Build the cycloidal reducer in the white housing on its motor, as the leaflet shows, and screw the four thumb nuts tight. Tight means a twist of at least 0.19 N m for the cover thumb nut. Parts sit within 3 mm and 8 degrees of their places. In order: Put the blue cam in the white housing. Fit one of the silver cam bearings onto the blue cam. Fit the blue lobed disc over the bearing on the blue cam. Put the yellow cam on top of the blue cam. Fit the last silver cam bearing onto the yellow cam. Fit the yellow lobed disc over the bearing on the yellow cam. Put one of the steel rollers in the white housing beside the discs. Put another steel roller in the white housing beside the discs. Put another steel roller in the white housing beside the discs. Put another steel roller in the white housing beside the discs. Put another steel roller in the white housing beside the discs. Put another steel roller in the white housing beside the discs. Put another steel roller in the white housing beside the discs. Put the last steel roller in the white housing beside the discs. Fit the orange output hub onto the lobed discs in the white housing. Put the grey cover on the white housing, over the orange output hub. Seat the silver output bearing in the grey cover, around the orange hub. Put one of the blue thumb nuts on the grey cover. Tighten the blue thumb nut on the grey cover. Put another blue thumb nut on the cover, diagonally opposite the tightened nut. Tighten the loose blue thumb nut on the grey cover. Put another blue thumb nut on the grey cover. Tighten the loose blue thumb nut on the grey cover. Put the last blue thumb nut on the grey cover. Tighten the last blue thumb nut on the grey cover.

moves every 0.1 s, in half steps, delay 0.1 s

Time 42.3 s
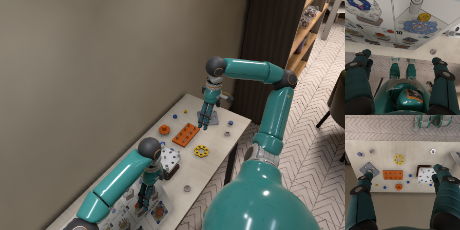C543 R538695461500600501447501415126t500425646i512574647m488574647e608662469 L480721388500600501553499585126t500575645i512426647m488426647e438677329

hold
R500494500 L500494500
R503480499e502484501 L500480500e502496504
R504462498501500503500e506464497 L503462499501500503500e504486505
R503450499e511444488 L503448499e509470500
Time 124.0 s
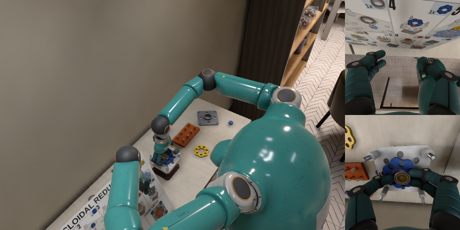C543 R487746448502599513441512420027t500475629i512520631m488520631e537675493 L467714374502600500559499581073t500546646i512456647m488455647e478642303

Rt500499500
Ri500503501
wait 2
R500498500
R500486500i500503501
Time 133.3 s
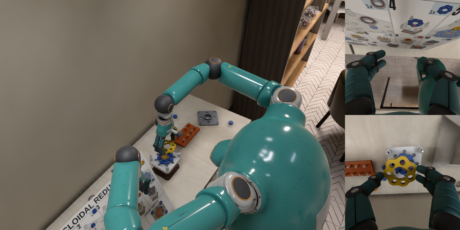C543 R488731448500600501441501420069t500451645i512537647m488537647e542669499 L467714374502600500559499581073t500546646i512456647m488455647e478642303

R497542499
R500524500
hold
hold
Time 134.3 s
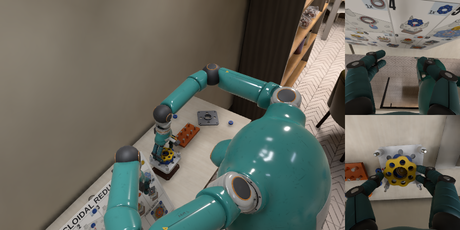C543 R487739448498600501441500419069t500451645i512537647m488537647e542673499 L467714374502600500559499581073t500546646i512456647m488455647e478642303

R493502495497496502500
R495502496497498502500
hold
R500504500
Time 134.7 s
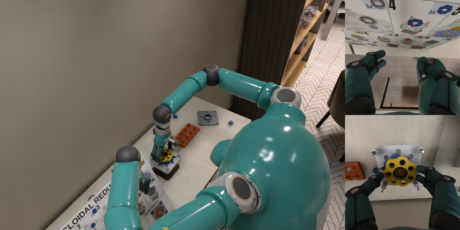C543 R486739447497600499442498418069t500451645i512537647m488537647e542674499 L467714374502600500559499581073t500546646i512456647m488455647e478642303

R500508500
R500512500
R500510500
R500508500
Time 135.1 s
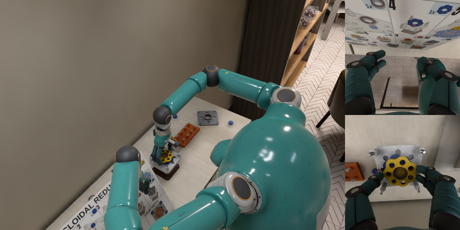C543 R486741447497600499442498418069t500451645i512537647m488537647e542675499 L467714374502600500559499581073t500546646i512456647m488455647e478642303

R500508500
R500508500
R500506500
hold
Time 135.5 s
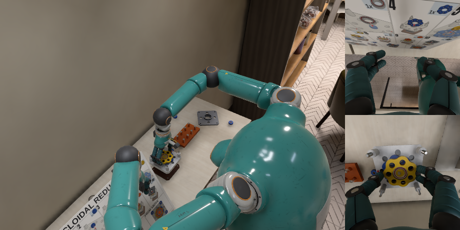C543 R486743447497600499442498418069t500451645i512537647m488537647e541676499 L467714374502600500559499581073t500546646i512456647m488455647e478642303

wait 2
Rt500503500i500497499m500497499
Rt500501500i500499500m500499500
Rt500499500i500501500m500501500
Rt500497500i500503500m500503500
Rt500496500i500504500m500504500
Rt500495500i500509500m500509500
Rt500499500i500509500m500509500
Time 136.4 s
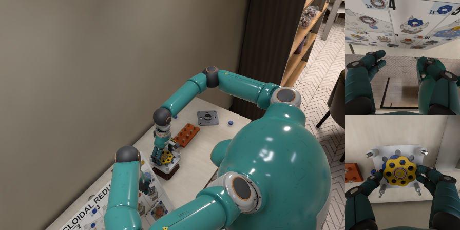C543 R486743447497600499442498418076t500447645i512540647m488540647e541676499 L467714374502600500559499581073t500546646i512456647m488455647e478642303

Rt500503501
Rt500505501
hold
hold
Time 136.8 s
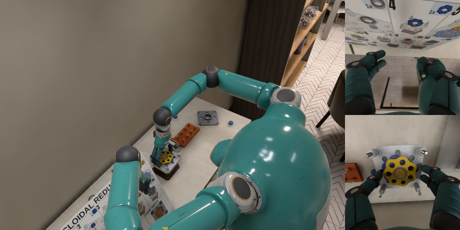C543 R486743447497600499442498418081t500449646i512548647m488547647e542676499 L467714374502600500559499581073t500546646i512456647m488455647e478642303

hold
Rt500501500
R502488503t500508500i500493500m500493500
R505464509t500513500i500488500m500488500
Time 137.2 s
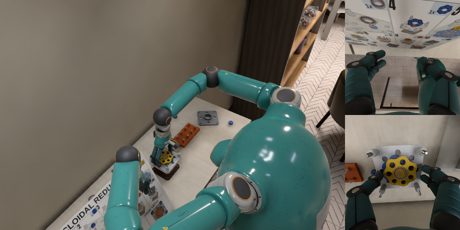C543 R486743447498600499442498418080t500450646i512548647m488548647e542675499 L467714374502600500559499581073t500546646i512456647m488455647e478642303

R511454519500490500500t500499500i500488500m500488500
R521468534500472500500i500488500m500488500
R529486543501454502500i500488500m500488500
R527498544500442504500t500497499i500488500m500488500
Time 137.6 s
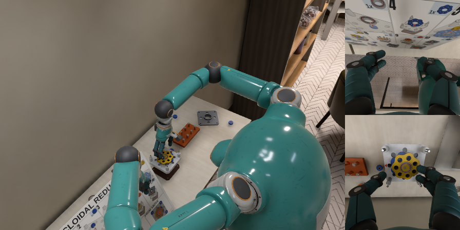C543 R490735453497600499455498411065t500452646i512534647m488534647e547672505 L467714374502600500559499581073t500546646i512456647m488455647e478642303

R526504543500436504500i500488500m500488500e539496536
R525508541499436503500t500506499i500499499m500499499e537496532
R524508539499436503500t500504500i500498500m500497500
R524510539499434503500t500511500i500496500m500497500
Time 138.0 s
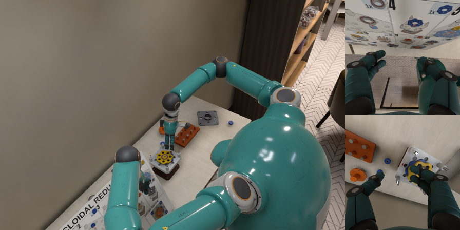C543 R496736462496600497501497400054t500453645i512524646m488524647e556671512 L467714374502600500559499581073t500546646i512456647m488455647e478642303

R523508540499434503500t500513500i500495500
R524508542498434504500t500512500
R524508539498434504500t500512500
R524510539497436502500t500512500m500499500
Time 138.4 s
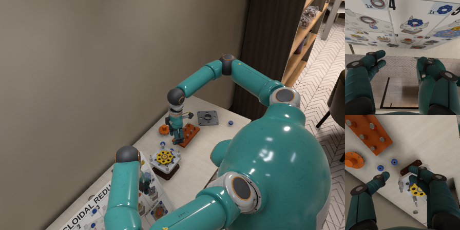C543 R501738471496600494548497413037t500466645i512521647m488521647e565673518 L467714374502600500559499581073t500546646i512456647m488455647e478642303

R523510540497436502500t500509500e535500517
R523512540497434502500t500502499i500497499m500497499e532498516
R523516540498440501500t500502500i500499500m500499500
R524528539498450501500i500499500m500499500
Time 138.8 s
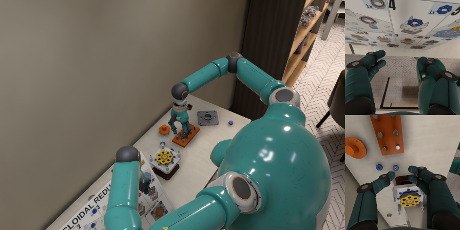C543 R506740479499600490584495446027t500475645i512519646m488519646e572674522 L467714374502600500559499581073t500546646i512456647m488455647e478643303

R520532532498464501500t500505499i500498499m500498499
R511536519t500501500i500501500m500501500
R504530507t500501500i500499500m500499500
R501516502500500500500t500502500i500498500m500498500
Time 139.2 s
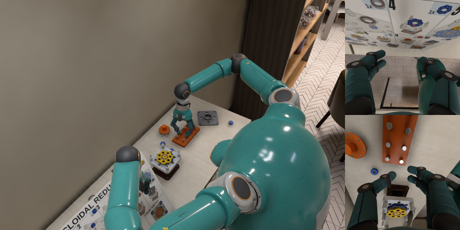C543 R510746485501599489593495464023t500478645i512518646m488518646e575677523 L468714375502600500559499581073t500546646i512456647m488455647e478643303

Rt500499500i500501500m500501500
Rt500501500
Rt500500501i500502501
hold
hold
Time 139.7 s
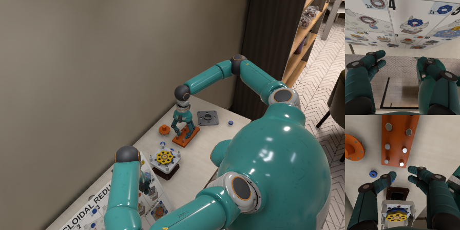C543 R510748485501599489593495464024t500478646i512520647m488520646e576678523 L467714374502600500559499581073t500546646i512456647m488455647e478643303

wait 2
R500514500
R501528497
R501536497
R502536499
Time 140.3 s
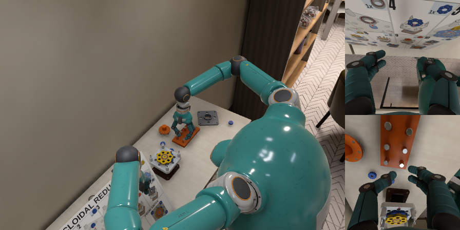C543 R510752485501599489593495464024t500478646i512520647m488520646e575680523 L467714374502600500559499581073t500546646i512456647m488455647e478643303

R503532501
R502522499
R502512499
hold
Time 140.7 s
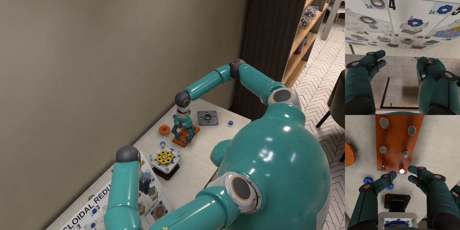C543 R511758485501599489593495464024t500478646i512520647m488520646e575683522 L467714374502600500559499581073t500546646i512456647m488455647e478643303

hold
hold
Rt500506500i500494500m500496501
hold
Rt500506500i500494500m500495500
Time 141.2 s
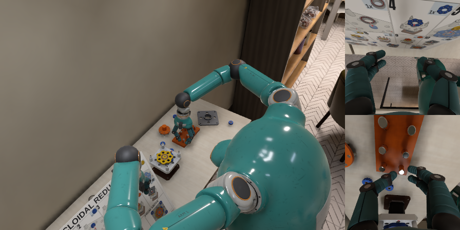C543 R511759485501599489593495464017t500482646i512516647m488517647e575683522 L467714374502600500559499581073t500546646i512456647m488455647e478643303

Rt500506500i500494500m500494500
Rt500506500i500494500m500494500
Rt500506500i500494500m500494500
Rt500501500i500499500m500494500
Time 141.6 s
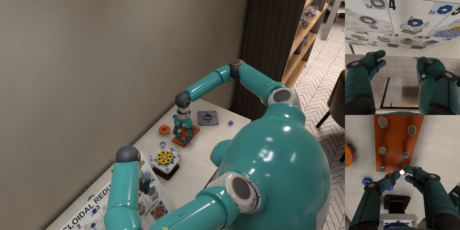C543 R511759485501599489593495464006t500488646i512511648m488511647e575683522 L467714374502600500559499581073t500546646i512456647m488455647e478643303

Ri500499499m500494499
Rt500503499i500496499m500499500
Rt500507498i500494498m500498499
R500492500t500508497
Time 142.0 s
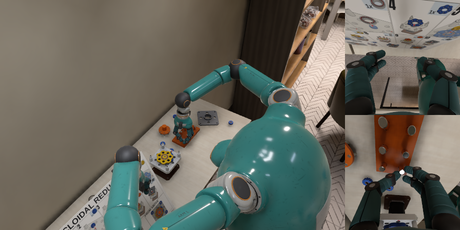C543 R511759485501599489593495464003t500489646i512511648m488507647e575683522 L467714374502600500559499581073t500546646i512456647m488455647e478643303

R500478500i500493498m500498499
R498460497t500505498
R494442490e493464499
R481432479
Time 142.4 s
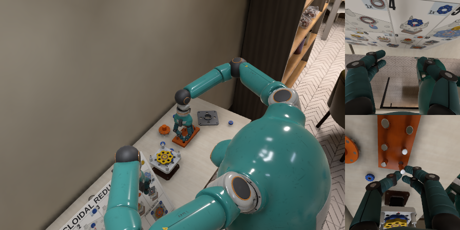C543 R510750484501599489593495464001t500490646i512512648m488506646e575679523 L467714375502600500559499581073t500546646i512456647m488455647e478642303

R466430464
R455440450
R446450441
R443456436
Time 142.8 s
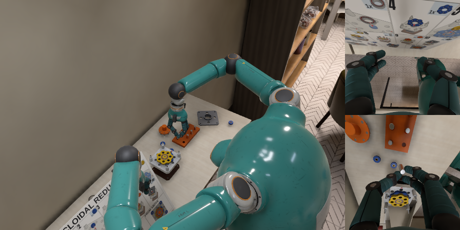C543 R501737474501599489593495464001t500490646i512512648m488506646e564673518 L467714374502600500559499581073t500546646i512456647m488455647e478642303

R442460434
R443470436e432482449
R446484441
R460502458500500500500
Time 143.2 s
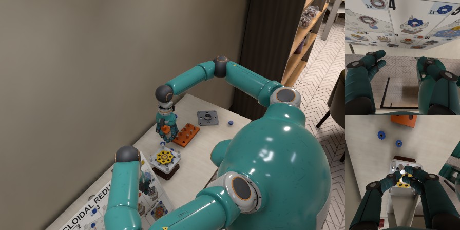C543 R488730460501599489593495464001t500490646i512512648m488506646e549670507 L467714374502600500559499581073t500546646i512456647m488455647e478642303

R481522479
R494524494
hold
hold
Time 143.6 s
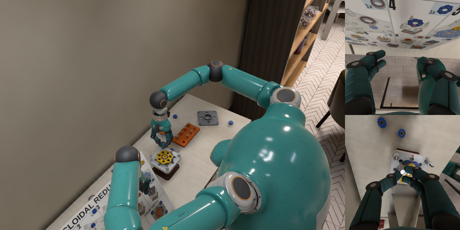C543 R486734457502599489593495464001t500490646i512512648m488506646e547672504 L467714375502600500559499581073t500546646i512456647m488455647e478642303

R500500500
hold
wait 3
R498502501501500493500
R495504503504500479500
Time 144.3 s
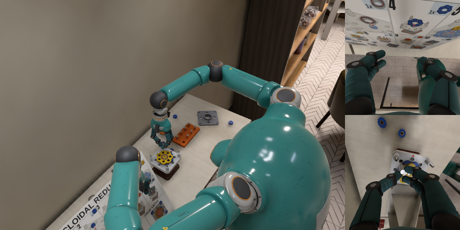C543 R486734457501599489593495464001t500490646i512512648m488506646e547673504 L467714374502600500559499581073t500546646i512456647m488455647e478642303

R495504503504498479500
R497502499503498489500
R500502500t500504499i500492497
R501504502
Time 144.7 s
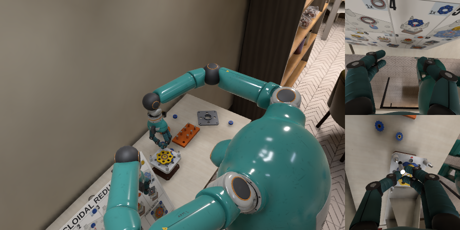C543 R485735457513599492592484464001t500490646i512512648m488506646e542673499 L467714374502600500559499581073t500546646i512456647m488455647e478642303

R500508500
R500508500
R500508500
R500508500
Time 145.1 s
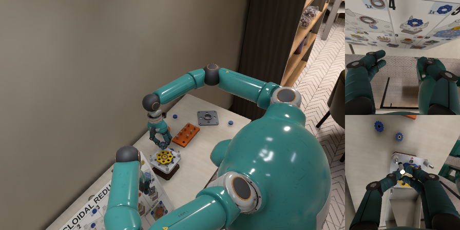C543 R485736458513599492592485464001t500490646i512511648m488506646e542674499 L467714374502600500559499581073t500546646i512456647m488455647e478642303

R500508500
R500508500
R500508500
R499508498
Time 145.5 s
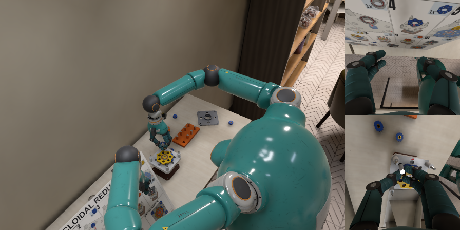C543 R485738458513599492592485464001t500490646i512511648m488506646e542675499 L467714374502600500559499581073t500546646i512456647m488455647e478642303

R499508498
R499510498
R500508500
R500506500
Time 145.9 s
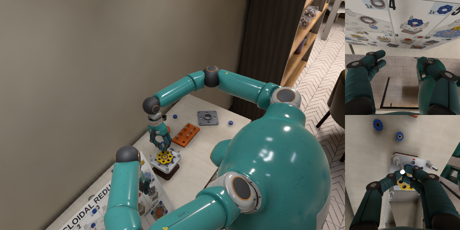C543 R485740457513599492592485464001t500490646i512511648m488506646e542676499 L467714374502600500559499581073t500546646i512456647m488455647e478642303

hold
R500502500
hold
hold
hold
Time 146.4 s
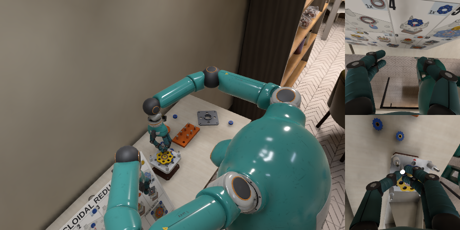C543 R485741457513599492592485464001t500490646i512511648m488506646e542676499 L467714374502600500559499581073t500546646i512456647m488455647e478642303

Rt500502499i500496498
Rt500500499i500499500
Rt500498500i500502500m500502500
Rt500497500i500503500m500503500
Rt500496500i500504500m500505500
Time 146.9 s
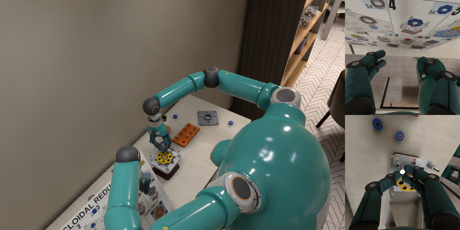C543 R485741457513599492592485464005t500488646i512513648m488507646e542676499 L467714374502600500559499581073t500546646i512456647m488455647e478642303

Rt500494499i500505499m500508500
Rt500496500i500503499m500507501
Rt500498500i500501499
Ri500499499
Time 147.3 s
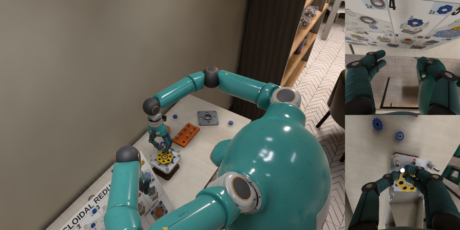C543 R485741457513599492592485464015t500483646i512517647m488514647e542676499 L467714374502600500559499581073t500546646i512456647m488455647e478642303

hold
Rm500501500
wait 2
R505474504t500496499i500504500m500505500
R512450514500504500500
R529452534499520503500e537466541
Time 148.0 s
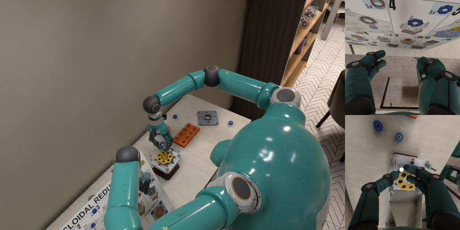C543 R486735459513599492592485463020t500480645i512518647m488518647e543673501 L467714374502600500559499581073t500546646i512456647m488455647e478642303

R546470552499540503500
R554486563500554504500
R554496563500560504500
R554500563501564506500
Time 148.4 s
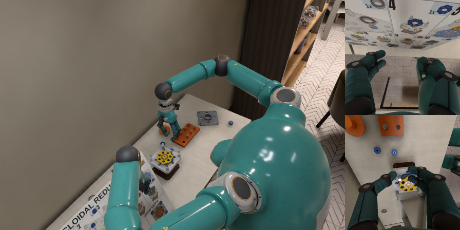C543 R495731469506599489576488437023t500479645i512520647m488520647e554670511 L467714375502600500559499581073t500546646i512456647m488455647e478642303

R554502563501564506500
R554506563500564504500e588486542
R552508563502564503500
R549522557505564504500
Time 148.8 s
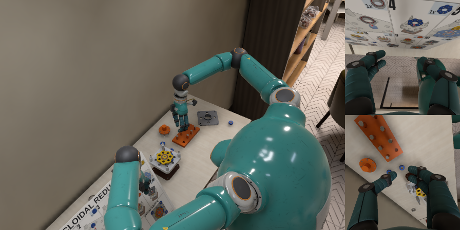C543 R508732485494599490533492406024t500479645i512520647m488520647e578667524 L467714374502600500559499581073t500546646i512456647m488455647e478642303

R544538549505562504500
R531556535504554502500
R516566521503542501500
R505560509501524502500
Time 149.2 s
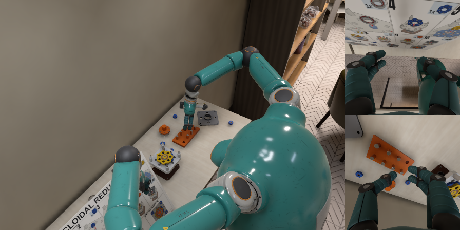C543 R515742493489599496497495400024t500479645i512520647m488520647e587669527 L468714374502600500559499581073t500546646i512456647m488455647e478642303

R501544502
R500522500
R500508500
R500500500
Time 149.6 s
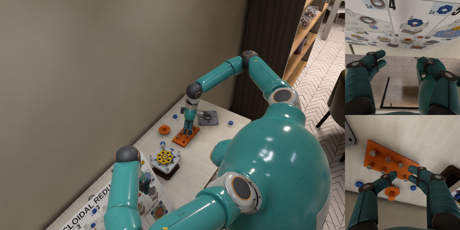C543 R516750493488599497490495401024t500479645i512520647m488520647e588675527 L467714374502600500559499581073t500546646i512456647m488455647e478642303

hold
hold
R498520501
R497540502
R498544501
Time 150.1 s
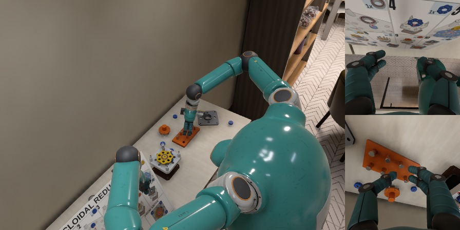C543 R515754494488599497490495401024t500479645i512520647m488520647e587677527 L467714374502600500559499581073t500546646i512456647m488455647e478642303

R498534501
R500520500
hold
hold
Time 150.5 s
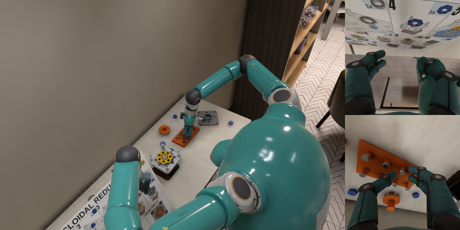C543 R515759494488599497490495401024t500479645i512520647m488520647e587680526 L467714374502600500559499581073t500546646i512456647m488455647e478642303

hold
Rt500503501i500496500m500496500
Rt500504501i500495500m500495500
Rt500504500i500495500m500495500
Rt500506500i500495500m500495500
Rt500506500i500495500m500495500
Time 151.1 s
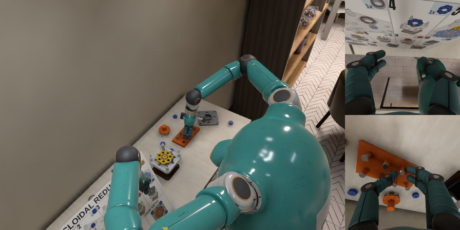C543 R515759494488599497490495401015t500483646i512515647m488515647e587680526 L467714374502600500559499581073t500546646i512456647m488455647e478642303

Rt500505500i500495500m500495500
Rt500505500i500495500m500495500
Rt500501500i500499500m500495500
Rm500495500
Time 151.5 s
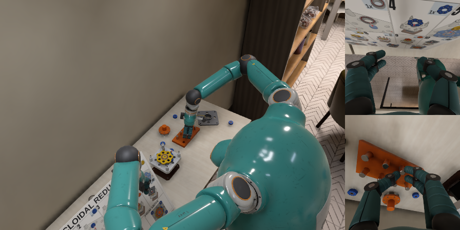C543 R515759494488599497490495401006t500488646i512512647m488511647e587680526 L467714374502600500559499581073t500546646i512456647m488455647e478642303

Rt500502499i500498499m500499500
Rt500506498i500495499m500498499
Ri500494498
R500498500m500498499
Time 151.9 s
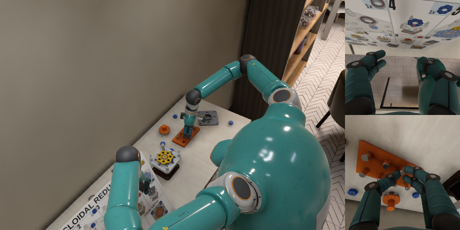C543 R515759494488599497490495401003t500489646i512512647m488507646e587680526 L467714374502600500559499581073t500546646i512456647m488455647e478642303

R500482500
R499462498e498474501
R495442487e493464499
R489428472
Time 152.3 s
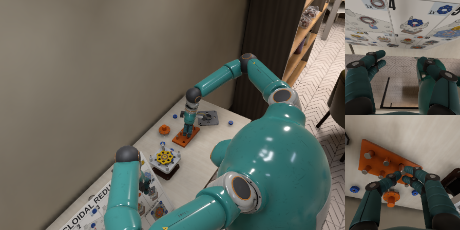C543 R515753493488599497490496401002t500490646i512512647m488506646e587675527 L467714375502600500559499581073t500546646i512456647m488455647e478642303

R479428447
R471440424501500497500
R466452411
R461460407
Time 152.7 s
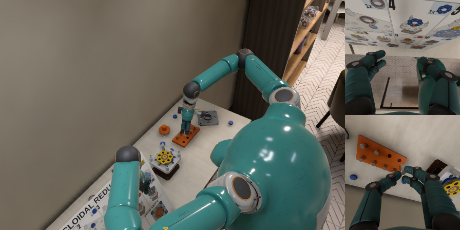C543 R510739480488599497490496401002t500490646i512512647m488505646e575670523 L468714374502600500559499581073t500546646i512456647m488455647e478642303

R463464406
R463468406e420482456
R465476410
R468490419
